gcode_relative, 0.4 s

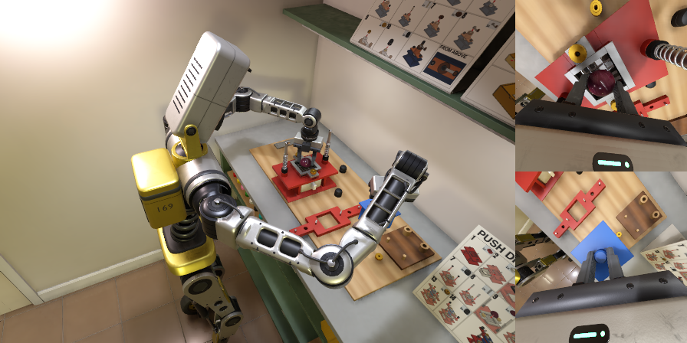R 498 -321 315, 15 27 -95, 86 -50 -1, 21. L 528 115 137, 0 0 -100, 70 -72 0, 47. Base. Camera -76 -742 987, 30 68 -66, 91 -41 0

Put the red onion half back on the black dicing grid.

T1 G91 G1 X0.0 Y0.0 Z0.0 A0.0 B0.0 C0.0 S11.4
T2 G91 G1 X0.0 Y-0.6 Z-10.9 A0.0 B0.0 C0.0 S45.0
